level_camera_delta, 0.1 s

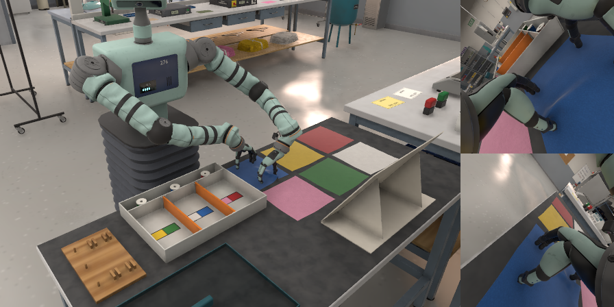R 59 844 1389, 2 100 1, 76 -2 64, 64, tips 12 -1 104, 18 76 106, 4 75 105. L 144 845 1287, -2 100 -1, 77 2 64, 66, tips 12 2 104, 18 -74 105, 4 -79 105. Base. Camera 856, 0 50 87, 100 0 0

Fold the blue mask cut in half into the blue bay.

R500503500500500500484t500503501i500502500m500499500 L500503500500500500485t500498501i500500500m500505500 B500500500
